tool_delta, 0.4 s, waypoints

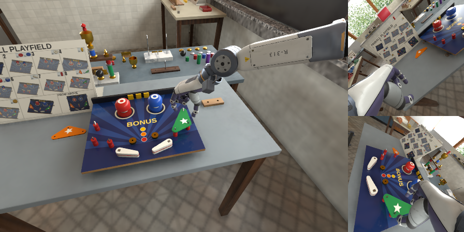R 36 401 441, -2 100 -4, -90 0 43, 34, tips 15 13 124, 15 81 125, 7 43 74, -10 40 66, -21 39 59. L -505 322 142, 0 100 0, 12 0 -99, 18, tips 15 -24 124, 15 -70 125, 6 -44 74, -10 -40 66, -21 -39 59. Base. Head -13 44. Camera 1330, 0 70 72, 100 0 0

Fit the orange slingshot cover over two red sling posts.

R500500494500500500501t500500500i500499500m500500500r500500500l501500500 L500500500500500500499t500500500i499500500m500500500r500500500l501500499 B500500500
